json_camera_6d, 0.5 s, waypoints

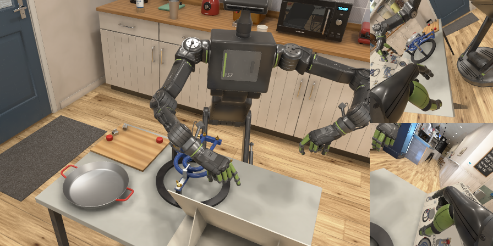R 133 197 1114, 28 84 47, 84 2 -54, 61, tips 15 -5 124, 15 99 125, 6 43 75, -10 41 66, -22 39 60. L 513 114 1304, -4 80 59, 100 7 -3, 66, tips 15 -6 124, 23 -87 125, 6 -87 125, -10 -40 66, -22 -39 60. Base. Camera 967, 3 -83 -56
{"right": {"position": [0.133, 0.197, 1.114], "rotation": [0.463, -0.548, 0.697, 0.840, 0.021, -0.542], "gripper": 0.061, "thumb": [0.015, -0.005, 0.124], "index": [0.015, 0.099, 0.125], "middle": [0.006, 0.043, 0.075], "ring": [-0.010, 0.041, 0.066], "little": [-0.022, 0.039, 0.060]}, "left": {"position": [0.513, 0.114, 1.304], "rotation": [0.071, -0.590, 0.804, 0.997, 0.074, -0.034], "gripper": 0.066, "thumb": [0.015, -0.006, 0.124], "index": [0.023, -0.087, 0.125], "middle": [0.006, -0.087, 0.125], "ring": [-0.010, -0.040, 0.066], "little": [-0.022, -0.039, 0.060]}, "base": [0.000, 0.000, 0.000]}

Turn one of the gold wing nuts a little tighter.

{"right": {"position": [0.021, 0.187, 1.158], "rotation": [0.249, -0.546, 0.800, 0.967, 0.097, -0.235], "gripper": 0.027, "thumb": [0.015, 0.020, 0.124], "index": [0.015, 0.076, 0.126], "middle": [0.007, 0.043, 0.075], "ring": [-0.010, 0.040, 0.066], "little": [-0.022, 0.038, 0.061]}, "left": {"position": [0.512, 0.113, 1.304], "rotation": [0.062, -0.590, 0.805, 0.997, 0.069, -0.026], "gripper": 0.066, "thumb": [0.014, -0.006, 0.124], "index": [0.024, -0.088, 0.126], "middle": [0.006, -0.088, 0.125], "ring": [-0.010, -0.040, 0.065], "little": [-0.021, -0.039, 0.059]}, "base": [0.000, 0.000, 0.000]}
